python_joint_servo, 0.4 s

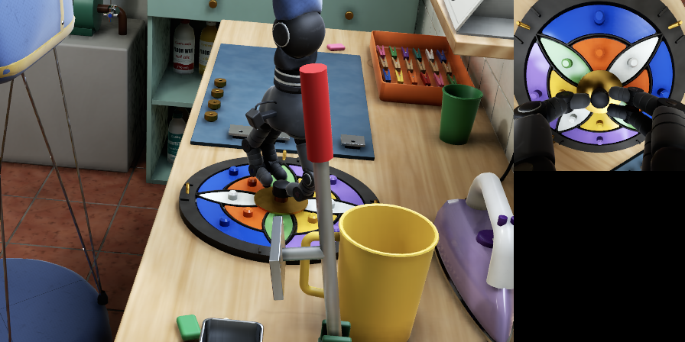R joints 113 53 -121 106 -75 10 2, 730 -396 877, -1 0 -100, -75 66 1, 27, tips 0 -25 158, 15 23 159, -15 24 159. Torso joints 612. Base. Camera 869 -1579 1522, -14 88 -46, 98 19 7
arm.servo_j([1.980, 0.920, -2.117, 1.853, -1.305, 0.175, 0.042])
arm.gripper.move(0.027)
arm.move_thumb(0.000, -0.025, 0.158)
arm.move_index(0.015, 0.023, 0.159)
arm.move_middle(-0.015, 0.024, 0.159)
torso.move(0.612)
base.move(0.000, 0.000, 0.000)

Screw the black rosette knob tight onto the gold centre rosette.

arm.servo_j([2.020, 0.905, -2.182, 1.858, -1.261, 0.189, -0.730])
arm.gripper.move(0.026)
arm.move_index(0.015, 0.024, 0.159)
arm.move_middle(-0.015, 0.023, 0.159)
